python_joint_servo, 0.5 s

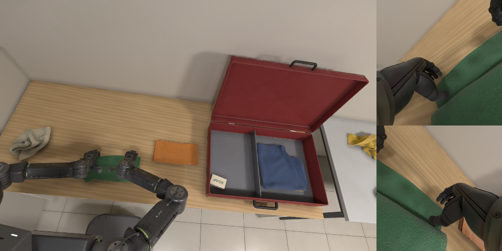R joints 51 37 -87 104 17 -66 78, 495 -102 824, 0 0 -100, 100 5 0, 40, tips 13 14 104, 17 66 105, 3 67 105, -10 68 102, -23 70 92. L joints 56 32 -96 105 17 -75 94, 477 80 823, 0 0 -100, -100 -10 0, 40, tips 13 -14 104, 18 -66 105, 4 -67 105, -11 -68 103, -23 -69 92. Torso joints 784. Base. Camera 180 -328 1965, 45 -7 -89, 7 -99 12
right.servo_j([0.887, 0.652, -1.516, 1.807, 0.298, -1.150, 1.366])
right.gripper.move(0.040)
right.move_thumb(0.013, 0.014, 0.104)
right.move_index(0.017, 0.066, 0.105)
right.move_middle(0.003, 0.067, 0.105)
right.move_ring(-0.010, 0.068, 0.102)
right.move_little(-0.023, 0.070, 0.092)
left.servo_j([0.983, 0.565, -1.673, 1.827, 0.294, -1.307, 1.645])
left.gripper.move(0.040)
left.move_thumb(0.013, -0.014, 0.104)
left.move_index(0.018, -0.066, 0.105)
left.move_middle(0.004, -0.067, 0.105)
left.move_ring(-0.011, -0.068, 0.103)
left.move_little(-0.023, -0.069, 0.092)
torso.move(0.784)
base.move(0.000, 0.000, 0.000)

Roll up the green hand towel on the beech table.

right.servo_j([0.841, 0.628, -1.525, 1.742, 0.245, -1.102, 1.384])
right.gripper.move(0.043)
right.move_thumb(0.012, 0.011, 0.104)
right.move_index(0.017, 0.068, 0.105)
right.move_middle(0.003, 0.068, 0.105)
right.move_ring(-0.011, 0.068, 0.102)
left.servo_j([0.932, 0.542, -1.686, 1.765, 0.241, -1.273, 1.670])
left.gripper.move(0.044)
left.move_thumb(0.012, -0.011, 0.104)
left.move_index(0.018, -0.068, 0.105)
